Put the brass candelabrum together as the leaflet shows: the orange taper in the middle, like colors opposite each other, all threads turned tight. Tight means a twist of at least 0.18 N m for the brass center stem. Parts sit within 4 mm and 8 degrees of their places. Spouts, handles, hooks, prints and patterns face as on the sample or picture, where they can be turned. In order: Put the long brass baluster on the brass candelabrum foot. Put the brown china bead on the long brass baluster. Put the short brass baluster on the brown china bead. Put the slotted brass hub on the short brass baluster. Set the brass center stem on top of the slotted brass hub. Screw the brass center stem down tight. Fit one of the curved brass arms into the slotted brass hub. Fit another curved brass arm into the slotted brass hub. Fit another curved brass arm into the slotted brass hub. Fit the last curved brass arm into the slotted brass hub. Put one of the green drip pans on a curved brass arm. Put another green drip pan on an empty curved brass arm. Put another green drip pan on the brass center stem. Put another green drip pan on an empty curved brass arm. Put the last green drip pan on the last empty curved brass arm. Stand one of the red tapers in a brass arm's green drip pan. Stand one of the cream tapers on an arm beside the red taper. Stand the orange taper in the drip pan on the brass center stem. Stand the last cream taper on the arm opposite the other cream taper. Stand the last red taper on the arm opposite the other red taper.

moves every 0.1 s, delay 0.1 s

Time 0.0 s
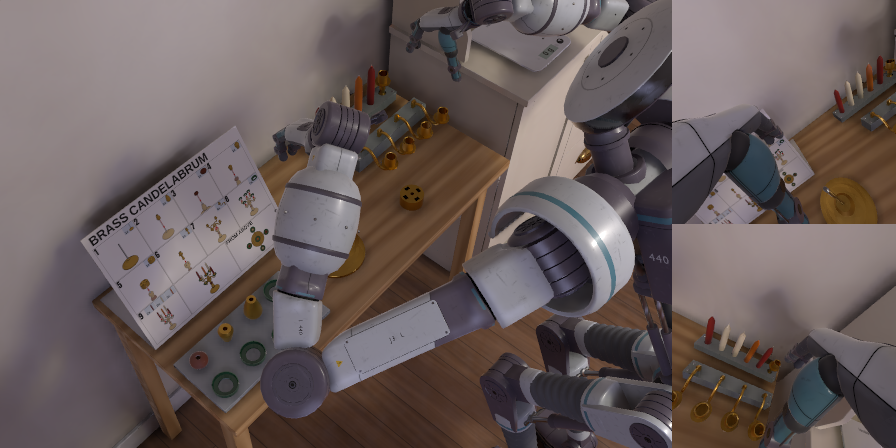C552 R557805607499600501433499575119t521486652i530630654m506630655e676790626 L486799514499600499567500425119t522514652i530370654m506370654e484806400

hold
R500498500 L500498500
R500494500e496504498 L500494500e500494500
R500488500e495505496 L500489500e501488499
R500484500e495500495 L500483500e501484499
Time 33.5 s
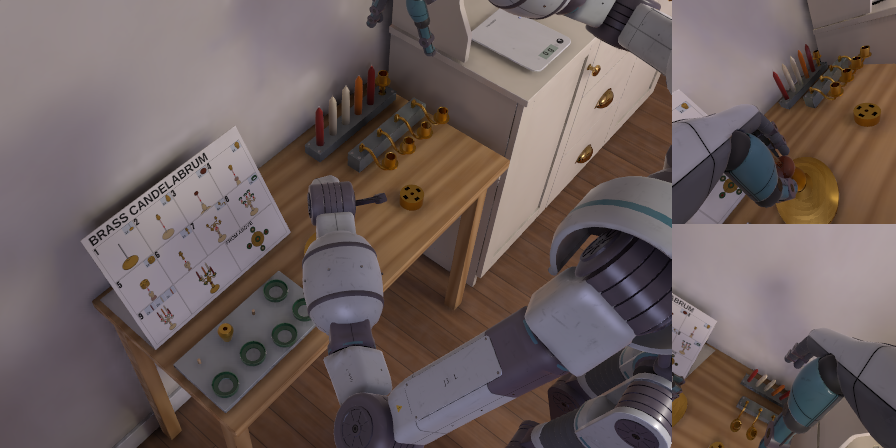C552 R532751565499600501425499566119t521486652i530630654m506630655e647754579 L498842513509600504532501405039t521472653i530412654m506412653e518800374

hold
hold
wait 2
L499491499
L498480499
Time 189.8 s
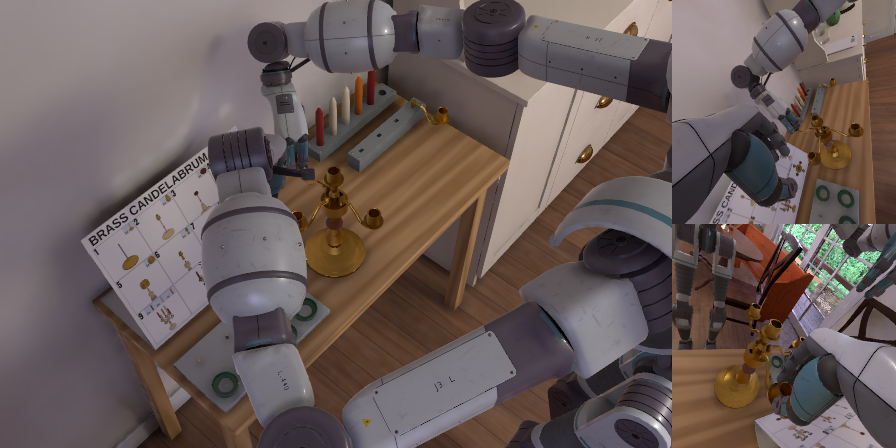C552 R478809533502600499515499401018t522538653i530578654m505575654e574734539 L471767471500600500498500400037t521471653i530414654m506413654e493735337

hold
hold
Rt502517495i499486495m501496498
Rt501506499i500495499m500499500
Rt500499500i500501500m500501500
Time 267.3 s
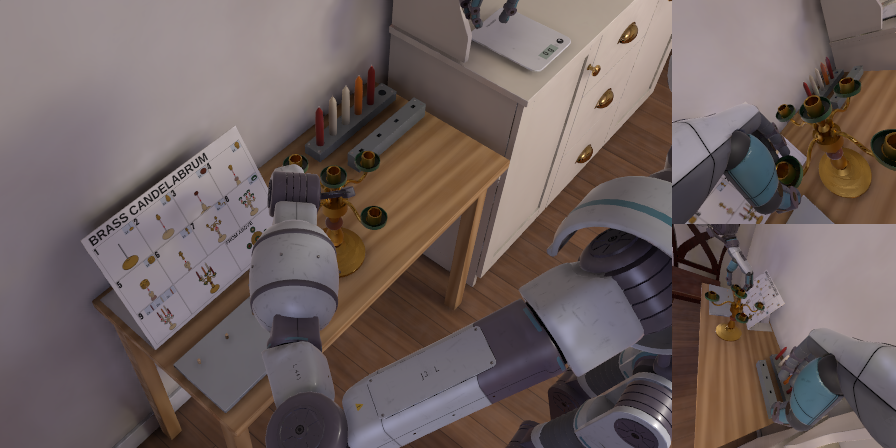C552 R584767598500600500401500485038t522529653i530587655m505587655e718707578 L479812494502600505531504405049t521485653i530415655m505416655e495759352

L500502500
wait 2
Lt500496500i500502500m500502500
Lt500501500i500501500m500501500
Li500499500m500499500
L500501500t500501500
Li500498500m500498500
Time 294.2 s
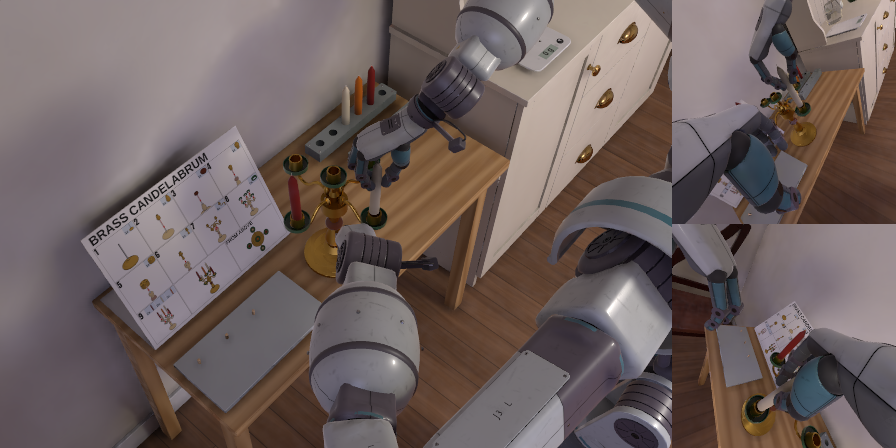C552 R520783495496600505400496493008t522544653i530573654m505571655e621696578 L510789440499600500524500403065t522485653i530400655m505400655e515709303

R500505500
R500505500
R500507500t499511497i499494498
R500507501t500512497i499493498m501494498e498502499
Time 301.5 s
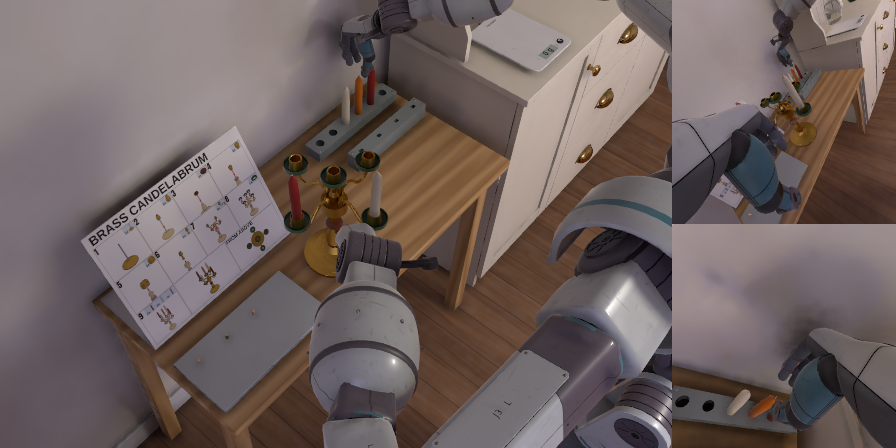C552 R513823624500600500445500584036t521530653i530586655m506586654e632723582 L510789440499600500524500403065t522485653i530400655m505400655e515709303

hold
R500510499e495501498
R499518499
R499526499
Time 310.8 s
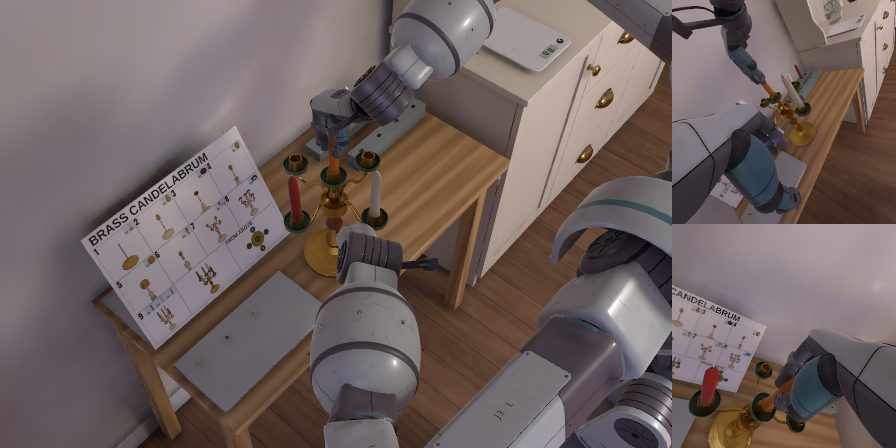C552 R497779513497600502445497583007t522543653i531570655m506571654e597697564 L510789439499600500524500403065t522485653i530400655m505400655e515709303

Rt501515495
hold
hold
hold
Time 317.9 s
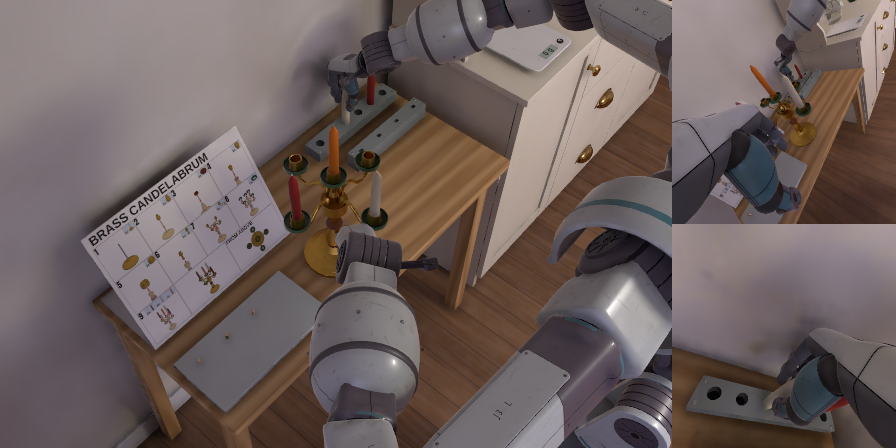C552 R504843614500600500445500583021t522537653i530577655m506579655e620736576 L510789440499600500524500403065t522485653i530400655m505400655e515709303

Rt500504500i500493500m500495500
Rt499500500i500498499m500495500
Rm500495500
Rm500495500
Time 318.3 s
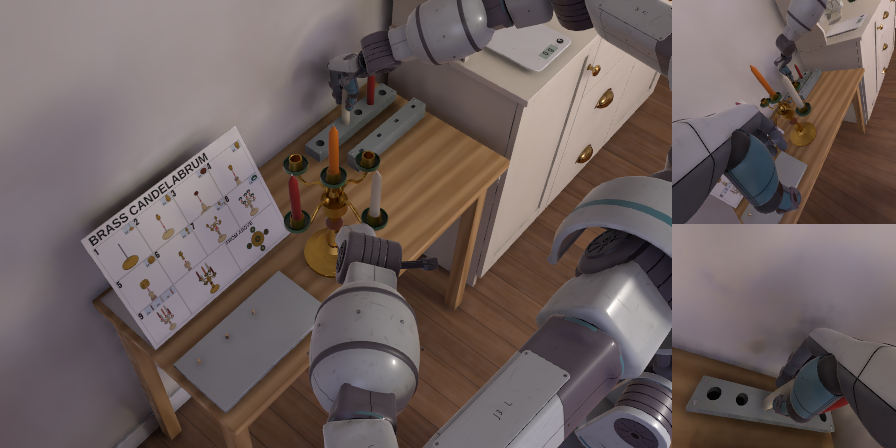C552 R504843614500600500445500583013t521539654i530571656m506573655e620736576 L510789440499600500524500403065t522485653i530400655m505400655e515709303

Rt501500500m500495500
Rt501503500m500499500
Rt501509498i500496499m500499499
Rt501515496i500493498m501498498
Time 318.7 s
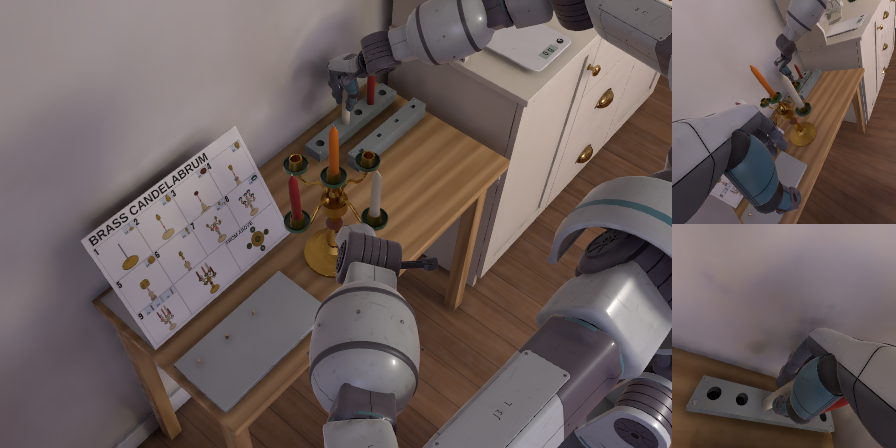C552 R504843614500600500445500583012t521538654i530571654m505569655e620736576 L510789440499600500524500403065t522485653i530400655m505400655e515709303

Rt501514495i500492497m501496497
Rt500510497i499493498
hold
hold
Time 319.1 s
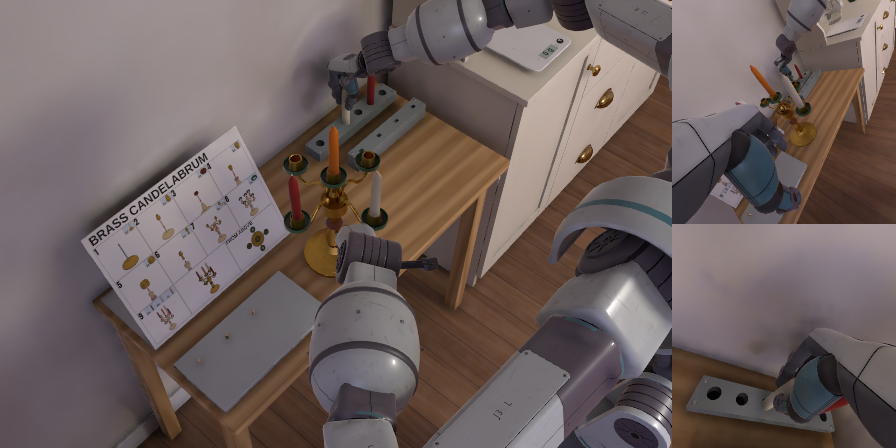C552 R504843614500600500445500583009t521541653i530571654m506570654e620736576 L510789440499600500524500403065t522485653i530400655m505400655e515709303

R500493500
R500486500
R500481500
R501482499
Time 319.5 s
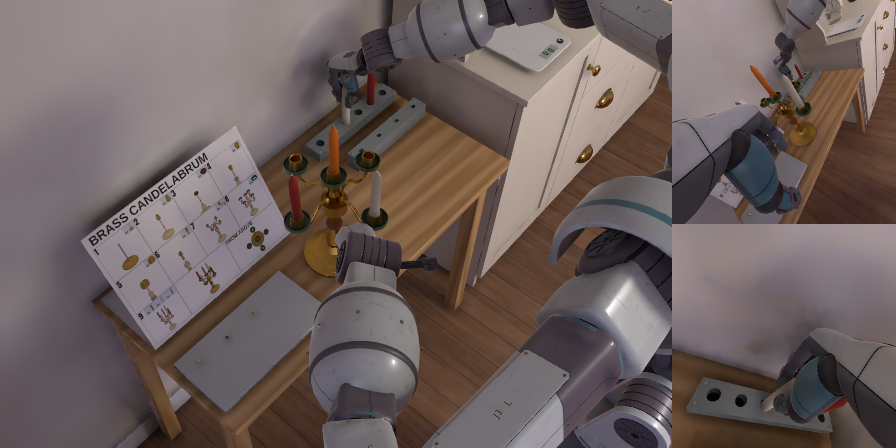C552 R504840614500600500445500583009t521541653i529571655m506570654e621734576 L510789440499600500524500403065t522485653i530400655m505400655e515709303

R500480499e504486504
R498476497e503483504
R495468488t501511497e503480504
R493463479t501510498m500496499e502479503
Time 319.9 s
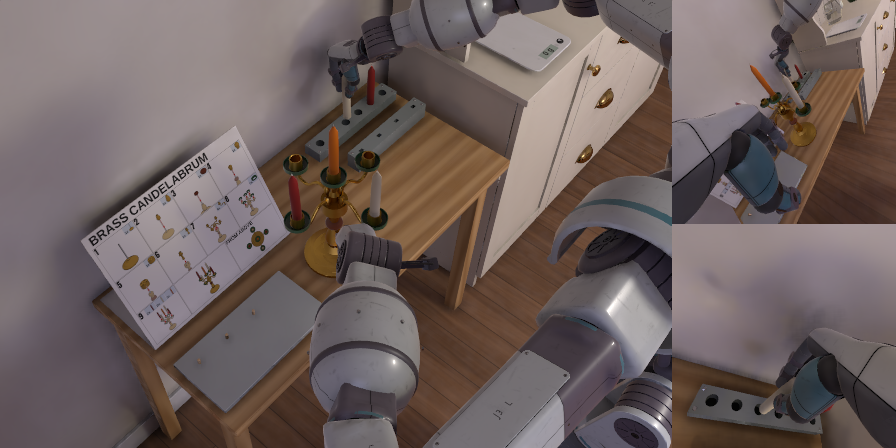C552 R504831613500600500445500583009t521541653i529571655m506570654e623729578 L510789440499600500524500403065t522485653i530400655m505400655e515709303

R489460470t501511497i500493497e498478502
R487462465t501512497i500492497m500495498e494479500
R487467461t501514496i500491497e491482498
R485467460i500491497e488482496
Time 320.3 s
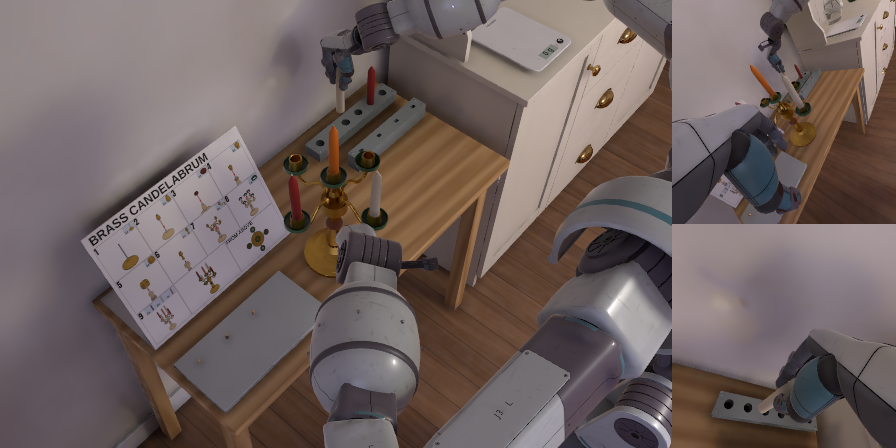C552 R500815601500600500445500583009t521541653i530570654m506569655e623720579 L510790439500600500524500403065t522485653i530400655m505400655e515709303

R485471458499500498500e485483494
R485474457t501512497i499493497e483486492
R484473456t501513496i499492497e482486491
R484474456t501512497e481485490
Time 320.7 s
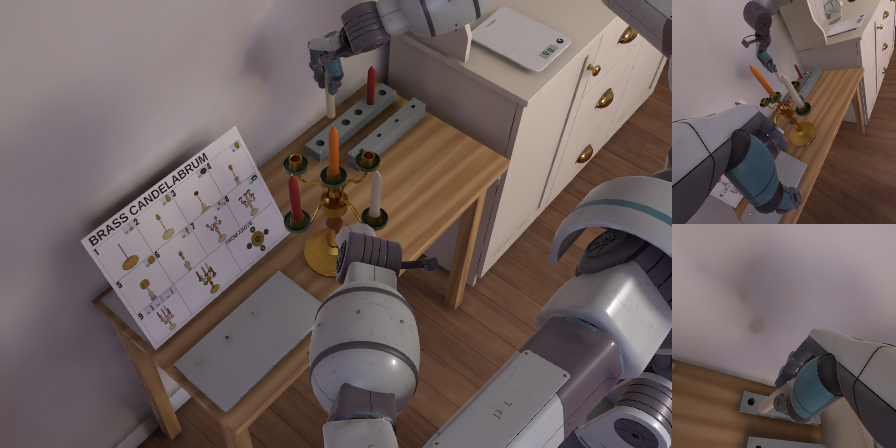C552 R493802583501600500445501584008t521541653i530570654m506569655e617713577 L510790440499600500523500403065t522485653i530400655m505400655e515709303

R484478455t501510497i500494498m500496498e479488489
R484477455e478488487
R484477455500499499500e477488486
R483478455e476488484
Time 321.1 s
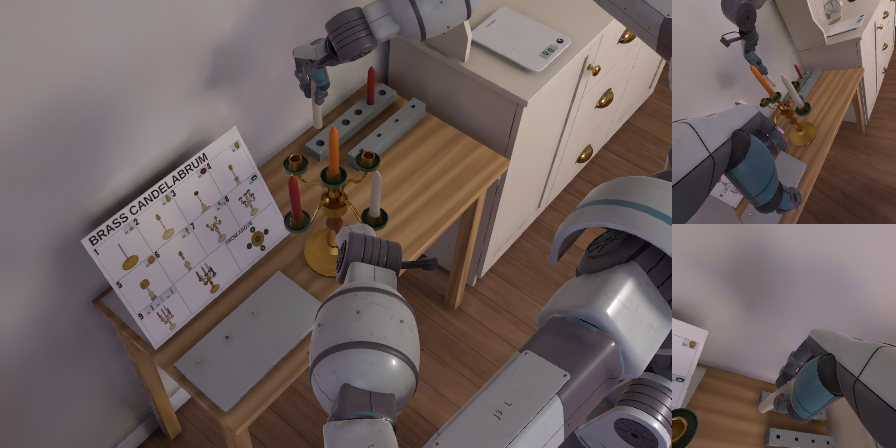C552 R486791564501600500445501584009t521541653i530570654m505569654e609707572 L510789440499600500524500403065t522485653i530400655m505400655e515709303

R484481454e475490483
R484478455e475489482
R486482460e478491483
R489487467e481494485
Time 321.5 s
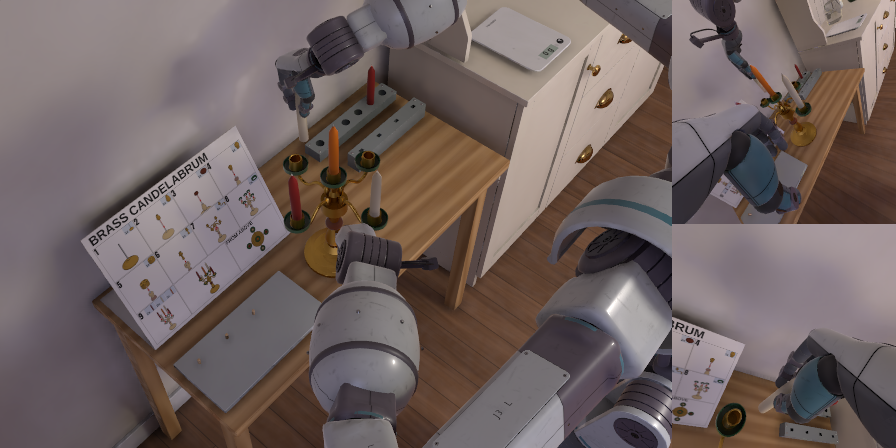C552 R479782544502600500444501583009t521541653i530570654m505569654e598702565 L510789440499600500524500403065t522485653i530400655m505400655e515709303

R493494480t500510498
R497503492
R500505499
hold
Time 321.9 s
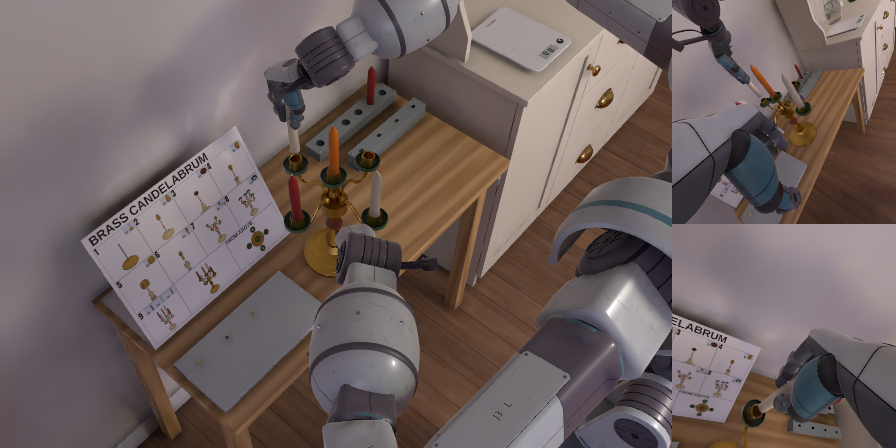C552 R476779534502600500444501583009t521541653i530570654m505569654e592701561 L510790439499600500524500403065t522485653i530400655m505400655e515709303

hold
R500500500
hold
R499502500499500499500
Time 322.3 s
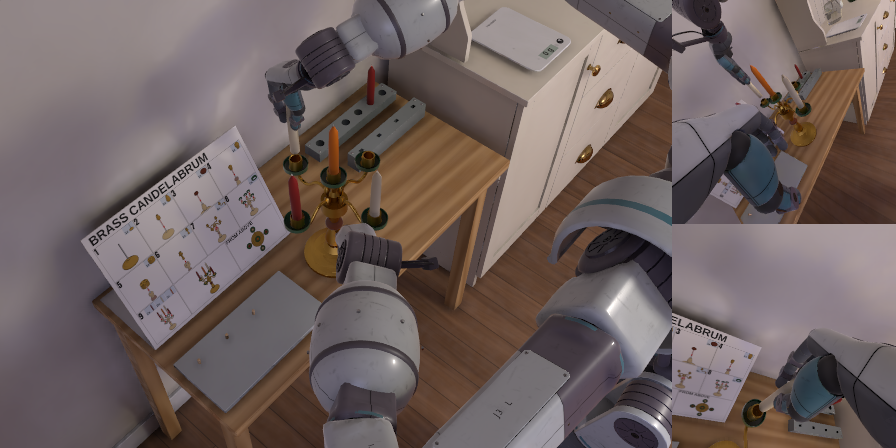C552 R476780534502600499444501583009t521541653i530570654m505569654e592701561 L510789440499600500524500403065t522485653i530400655m505400655e515709303

R499504499498500499500
R500506499498500500500
R500505499498500500500
R500505499498500500500
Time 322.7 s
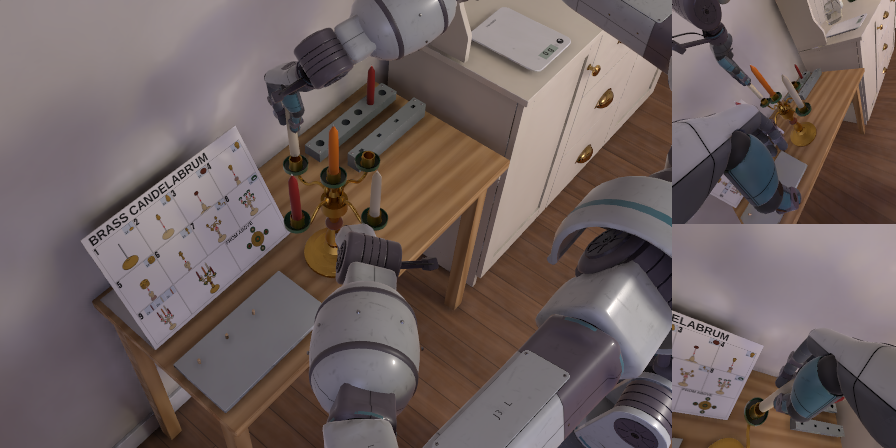C552 R475781534502600497444504583009t521541653i530570654m505569654e592702561 L510790440499600500524500403065t522485653i530400655m505400655e515709303

R500505499
R500505499499500500500
R499505500
R500505500
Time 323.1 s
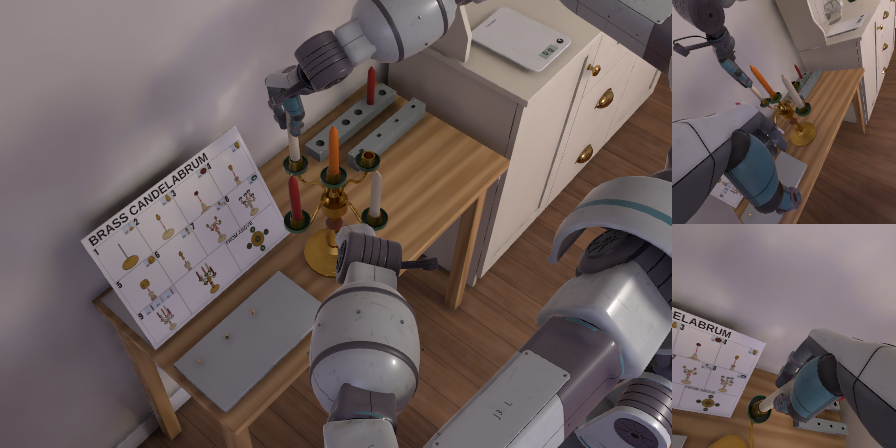C552 R475784533503600495444505583009t521541653i530570654m505569654e592704561 L510789440499600500524500403065t522485653i530400655m505400655e515709303

R500506500
R500506500
R500507500t501511496i499493497
R501508500t501513496i499492497e499501499
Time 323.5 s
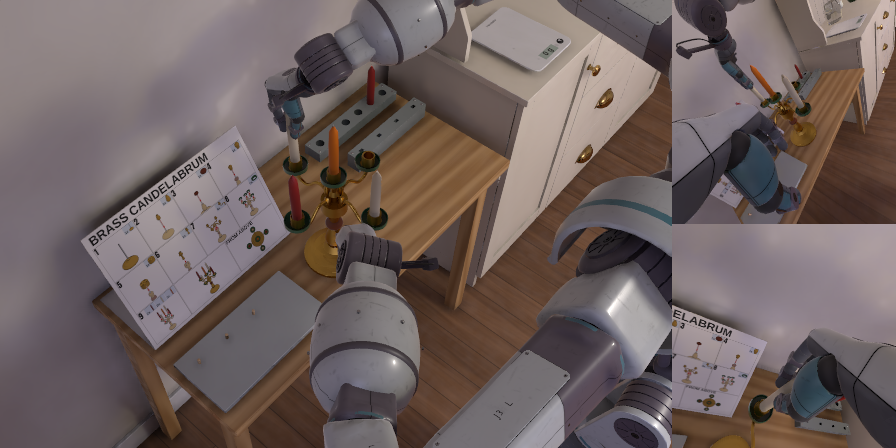C552 R475785533502600495444506583009t521541653i530570654m505569654e592706561 L510789440499600500524500403065t522485653i530400655m505400655e515709303

R501509500t501514495i499491497m501495498
R500508500
R500510499
R500509499
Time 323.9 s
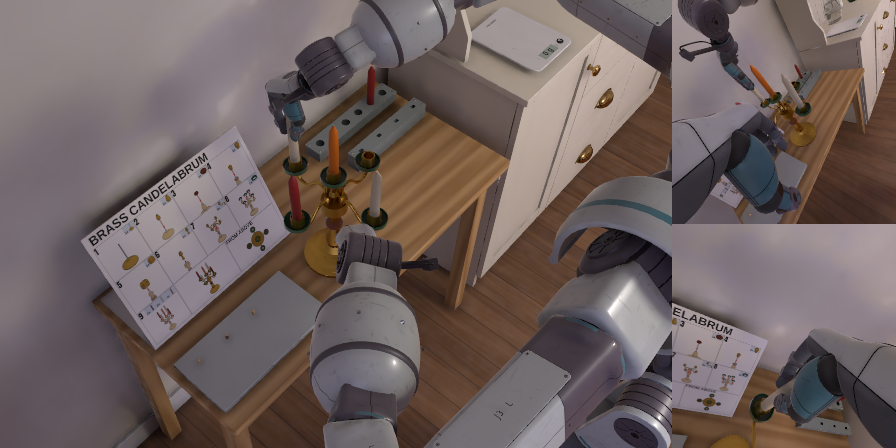C552 R475787533502600495444505583008t521541653i529570654m506569654e592706561 L510790439499600500524500403065t522485653i530400655m505400655e515709303

R501509500
R501509500
R501509499
R500508499
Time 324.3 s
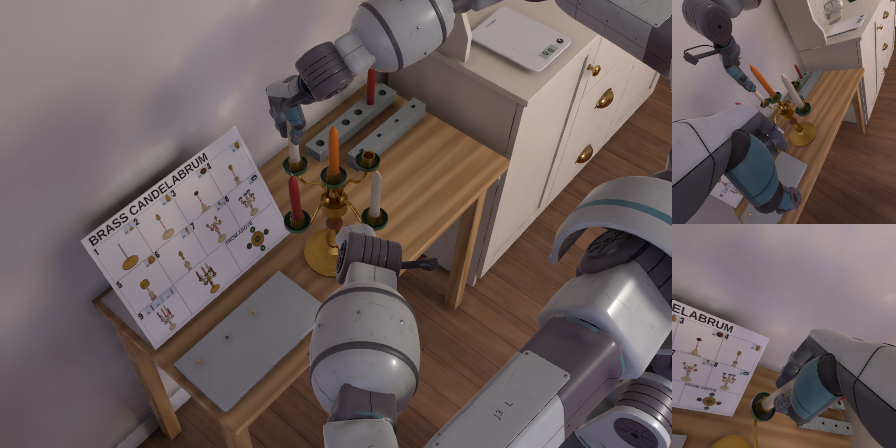C552 R475790533502600495444505583008t521541653i529570654m506569654e592708561 L510790439499600500524500403065t522485653i530400655m505400655e515709303

R500508499
hold
R499501500500500500500
R500501500
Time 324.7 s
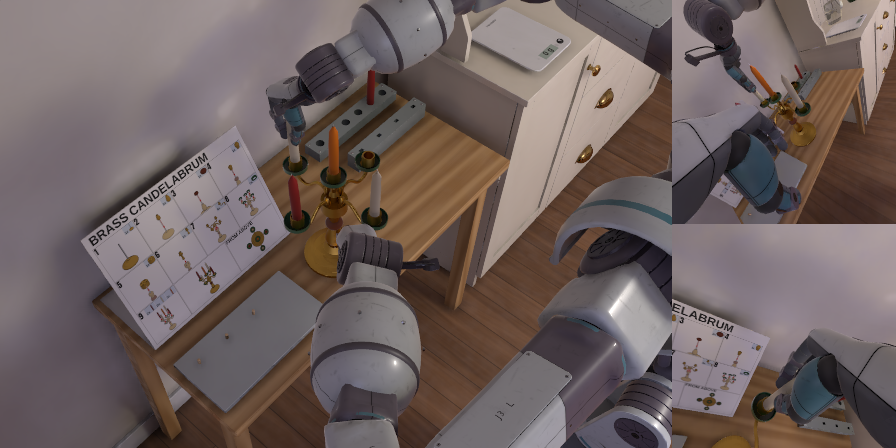C552 R475790533502600495444505583008t521541653i529570654m506569654e592708560 L510789439499600500524500403065t522485653i530400655m505400655e515709303

hold
hold
hold
hold
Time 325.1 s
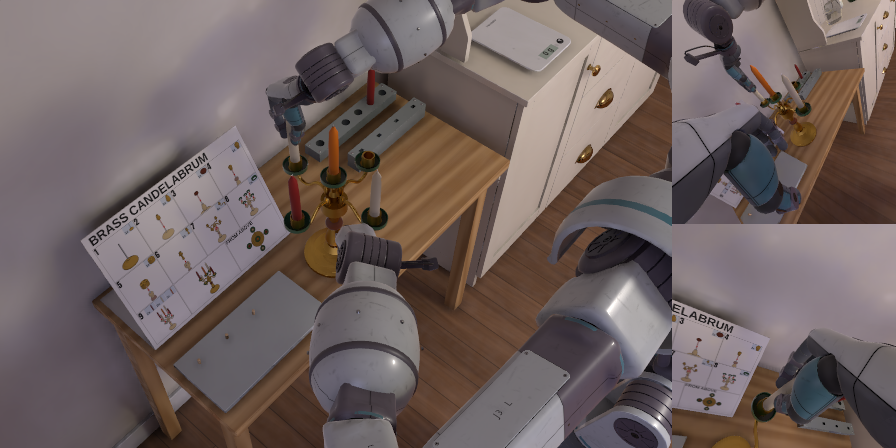C552 R475790533502600495444505583008t521541653i529570654m506569654e592708561 L510789440499600500524500403065t522485653i530400655m505400655e515709303

Rt501511497i500493497m500496498
Rt500504499i500497499m500499499
Rt500499500i500501500m500501500
hold
R501502500t500499500i500501500m500501500
R501502500500500499500i500501500m500501500
Rt500498500i500503500m500503500
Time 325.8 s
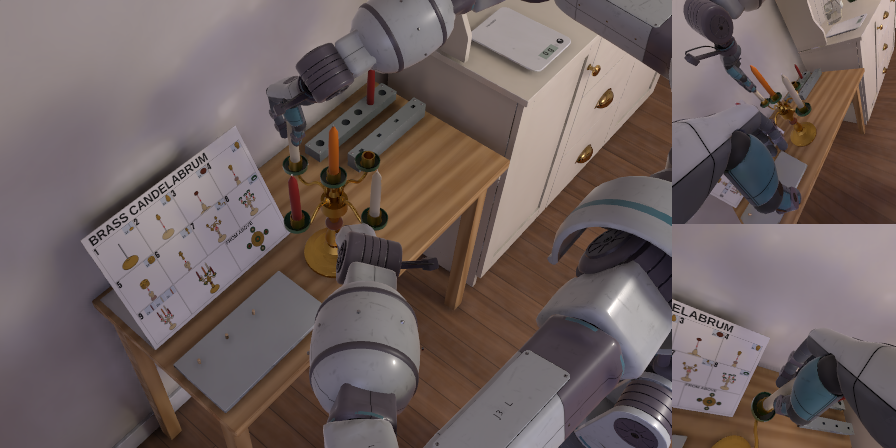C552 R476790533502600495444505583012t520539653i530572654m505571654e592708561 L510789440499600500524500403065t522485653i530400655m505400655e515709303

Rt500493500i500509500m500509500
Rt501491500i500513500m501513500
Rt501494500i500508500m500509500
Rt501499500
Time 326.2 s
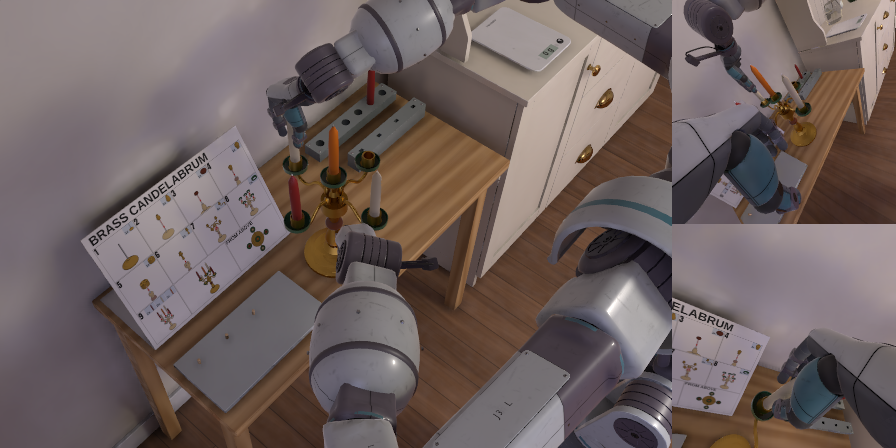C552 R476790533503600495445505583030t521532653i530582654m506581654e592708561 L510789440499600500524500403065t522485653i530400655m505400655e515709303

Rt500502500
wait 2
R499490500t500497500i500503500m500503500
R499478501
R499465502e503480501
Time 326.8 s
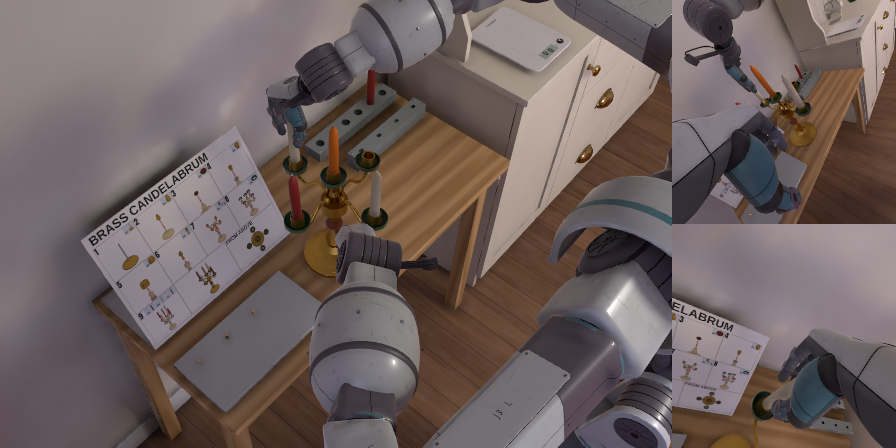C552 R475789533503600495444505583031t521532653i530583654m506583654e592708561 L510790440499600500524500403065t522485653i530400655m505400655e515709303

R500460503e504478501
R501467507e506482503
R505482513
R511497526
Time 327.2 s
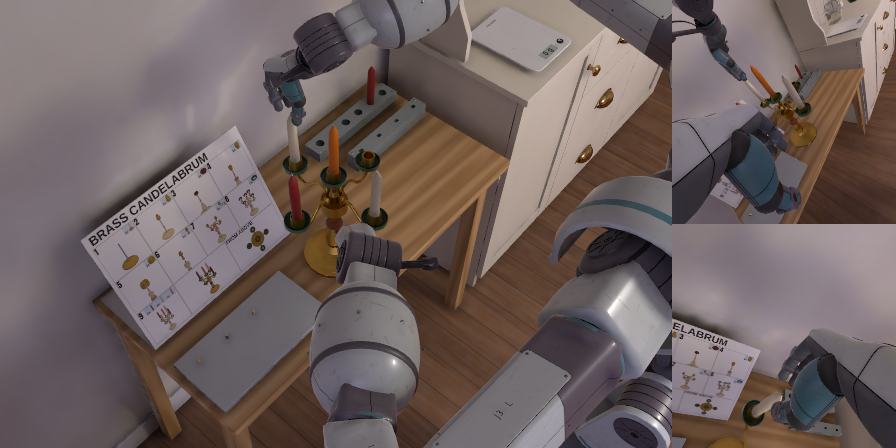C552 R475773535502600496445505583036t521529653i530586654m505586654e594699561 L510789439499600500524500403065t522485653i530400655m505400655e515709303

R516504539e525502519
R520511546e529504520
R522515547500500501500e530507520
R522516546e530508519
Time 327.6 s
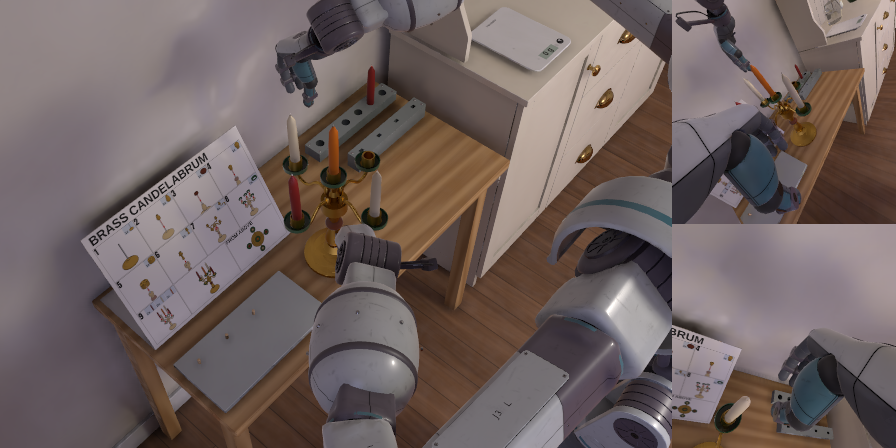C552 R482774550503600495444505583036t521529653i530586654m506586654e603700568 L510790440500600500523500403065t522485653i530400655m505400655e515709303

R521519545e528510517
R520519545501500501500e527510515
R520520545e526511513
R521521545501501500500e525511512
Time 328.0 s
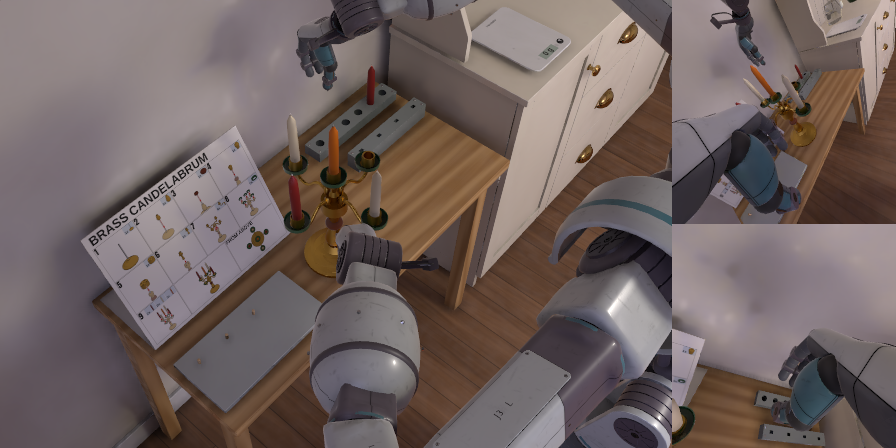C552 R491782570502600496444504583036t521529653i530586654m506586654e616703576 L510789440499600500524500403065t522485653i530400655m505400655e515709303

R521521545e524511511
R521523543501500501500e523512510
R520522543e523511509
R520522544501500501500e521511507
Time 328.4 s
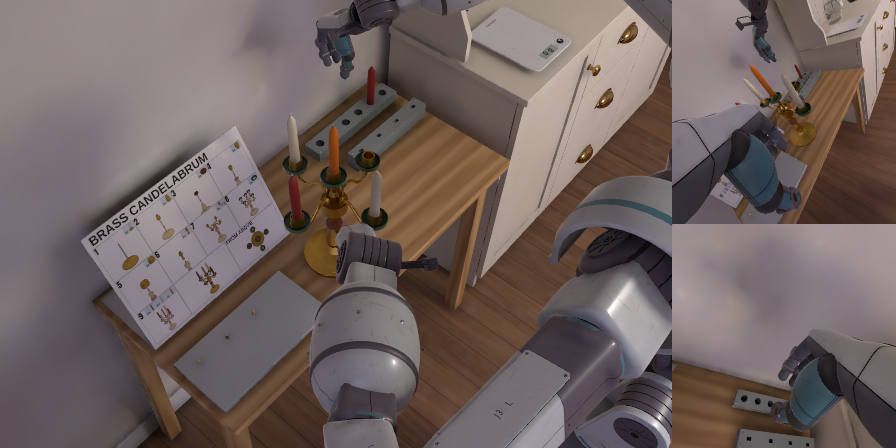C552 R501792589501600497445503583036t521529653i530586654m506586654e627708581 L510789440499600500524500403065t522485653i530400655m505400655e515709303

R520524543e519513506
R519524543501500501500e517513505
R520525543e515513505
R519526542e513514504
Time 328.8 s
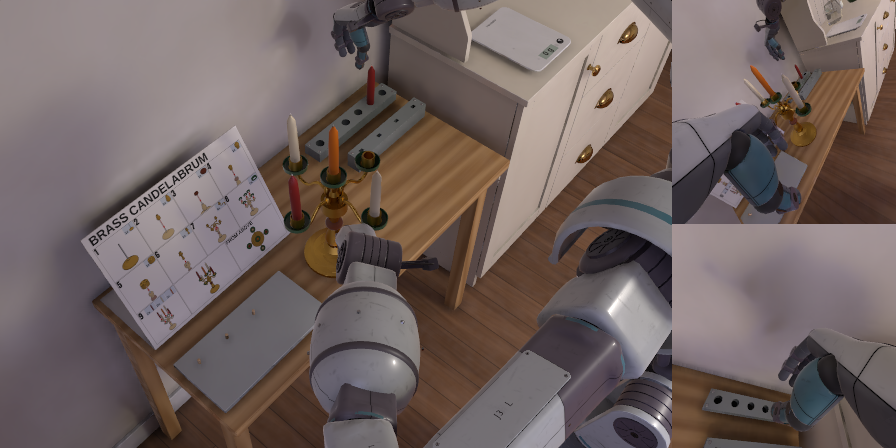C552 R509802609501600498445502583036t521529653i530586654m506586654e635714583 L510789440499600500524500403065t522485653i530400655m505400655e515709303

R519527541501501501500e511514502
R517528537e508515501
R515528533501500501500e505515500
R510527521
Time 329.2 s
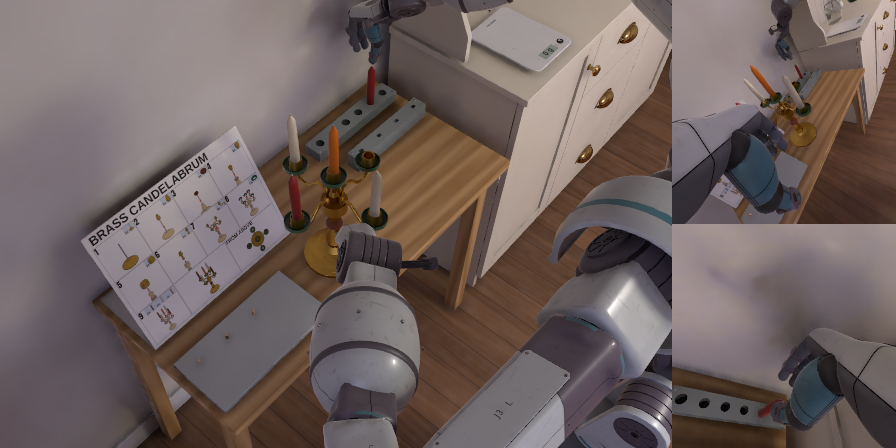C552 R518813626500600499445501584036t521529653i530586654m506586654e640720584 L510789440499600500524500403065t522485653i530400655m505400655e515709303

R504518510
R501510502
hold
hold
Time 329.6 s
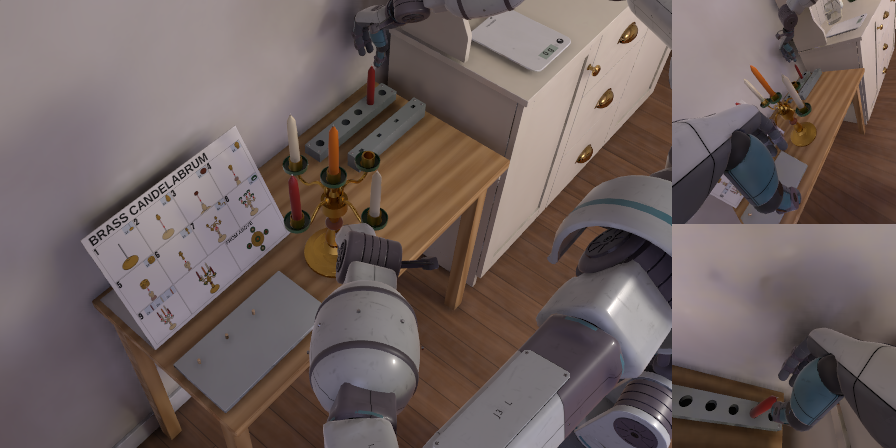C552 R521822632500600499445501583036t521529653i530586654m506586654e640725584 L510789440499600500524500403065t522485653i530400655m505400655e515709303

hold
R500509500
R500519500
R500528500
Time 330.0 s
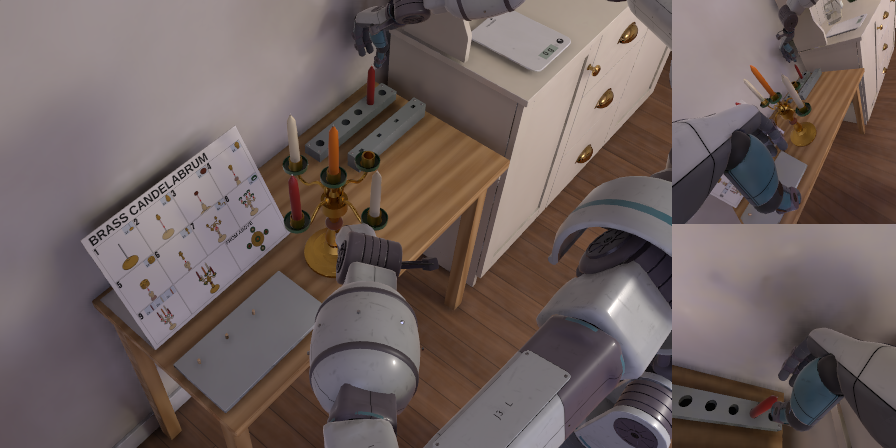C552 R521823632500600499445500584036t521529653i530586654m506586654e639725584 L510789439499600500524500403065t522485653i530400655m505400655e515709303

R500531501501500500500e491514495
R500531501
R500529500
R501523500
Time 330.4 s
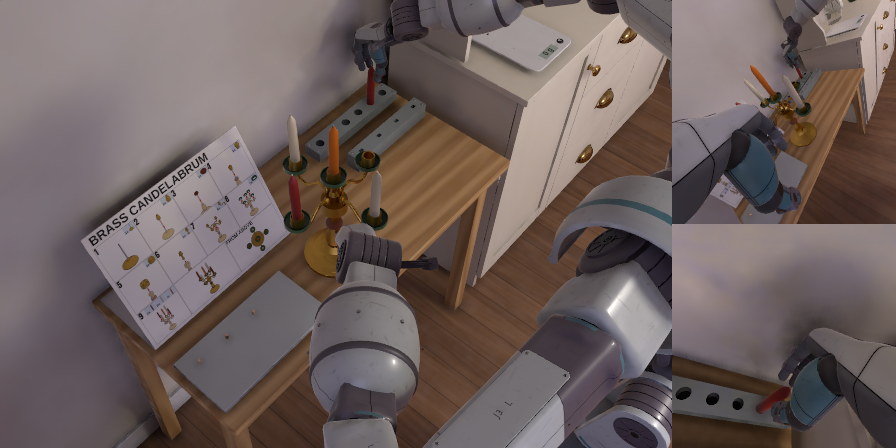C552 R521836633500600500445500584036t521529653i530586654m506586654e636732582 L510789440499600500524500403065t522485653i530400655m505400655e515709303

R501515500
R500506501
hold
R500500500
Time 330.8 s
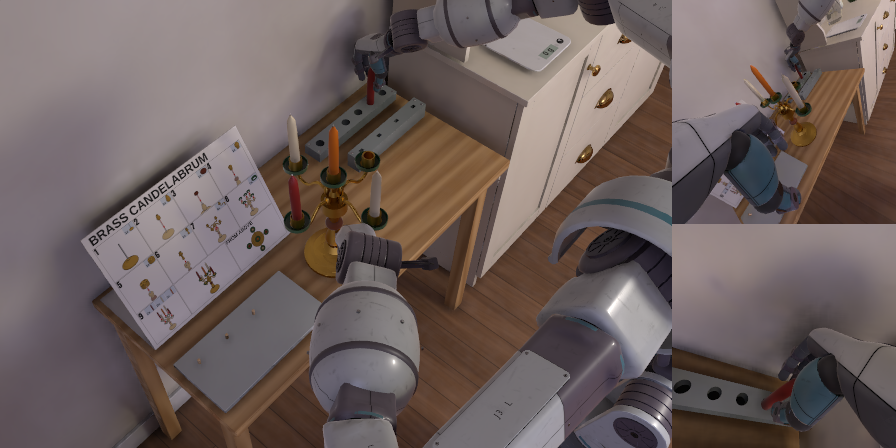C552 R521843633500600500445500584036t521529653i530586654m506586654e634737580 L510789440499600500524500403065t522485653i530400655m505400655e515709303

hold
Rt500502500m500499500
Rt500505500i500497500m500496500
hold
Rt500504500i500497500m500496500
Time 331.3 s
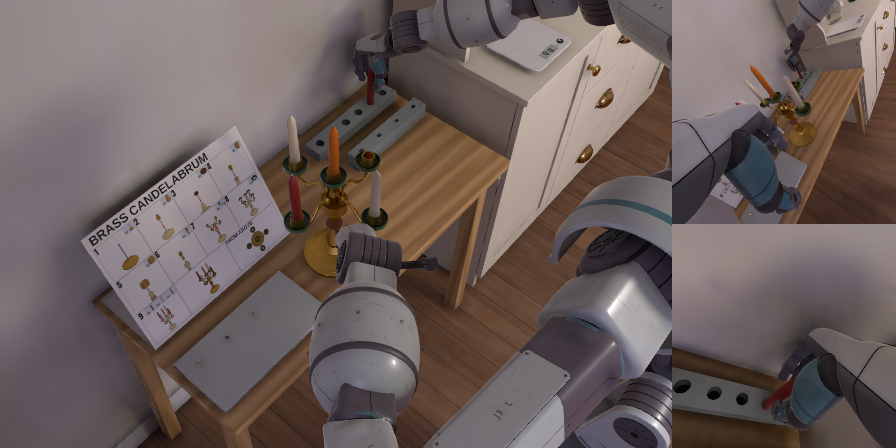C552 R521843633500600500445500584031t521532653i530584654m506584654e634737580 L510789440499600500524500403065t522485653i530400655m505400655e515709303

Rt500503500i500497500m500496500
Rt500503500i500497500m500496500
Rt500503500i500497500m500496500
Rt500503500i500497500m500496500
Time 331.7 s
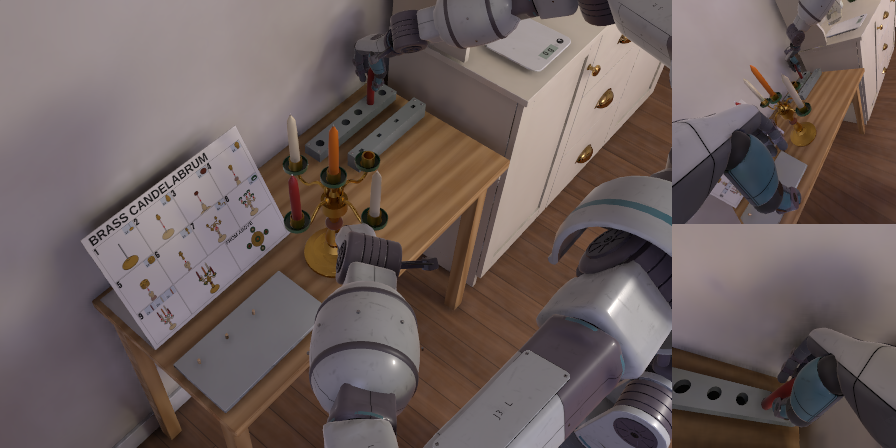C552 R521843633500600500445500584023t521536653i530581654m506579654e634737580 L510789440499600500524500403065t522485653i530400655m505400655e515709303

Rt500503500i500497500m500496500
Rt500503500i500496500m500496500
Rt500503500m500496500
Rt500503500i500496500m500496500
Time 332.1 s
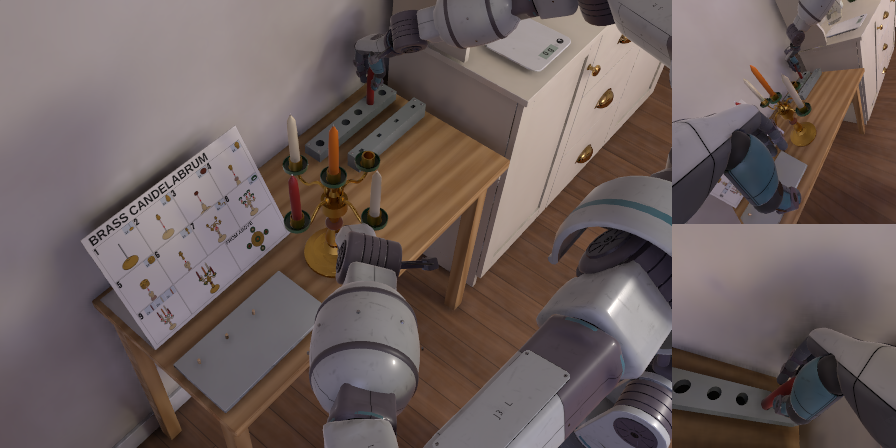C552 R521843633500600500445500584016t522539653i530577654m506574654e634737580 L510789440499600500524500403065t522485653i530400655m505400655e515709303

Rt500503500i500496500m500495500
Rt500499500i500501500m500495500
Rt499500500i501500500m501500500
Rt500506498i500497499m500500499
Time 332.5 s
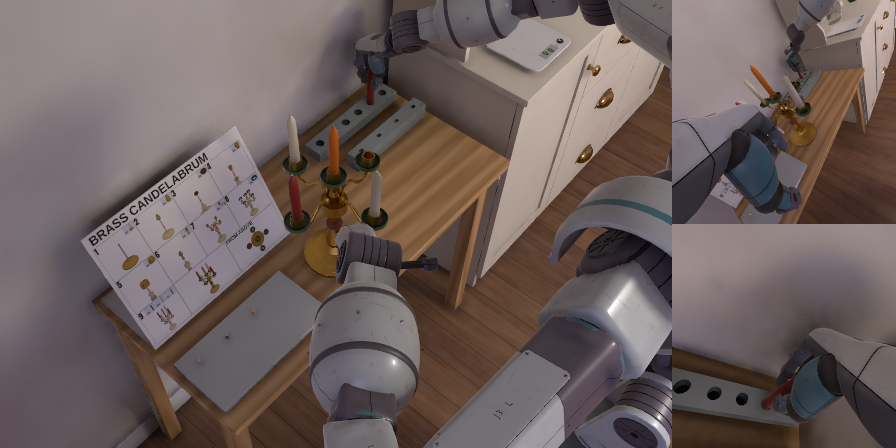C552 R521843633500600500445500584012t522540653i530575654m505569655e634737580 L510789440499600500524500403065t522485653i530400655m505400655e515709303

Rt501512497i500493498m500499499
Rt501508498i499496499
Rt501507498i500495499
Rt501508498i500494498m500497498
